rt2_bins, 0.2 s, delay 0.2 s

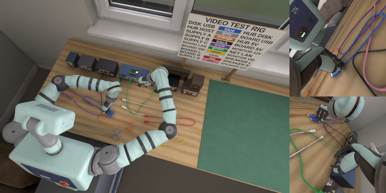R 606 -262 852, 6 0 -100, 0 100 0, 24, tips 13 22 104, 20 58 105, 6 57 105. L 417 -76 773, 0 0 -100, 93 -37 0, 0, tips 13 -32 105, 20 -42 105, 5 -44 106. Base. Camera 169 -403 1792, 36 11 -93, 26 -96 -1

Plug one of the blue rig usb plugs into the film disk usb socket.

0 128 128 128 128 128 128 180 128 128 128 128 128 128 128 128 128 134 126 127 128 128 158 255 127 130 129 128 128 128 128 128 129 128 128 128
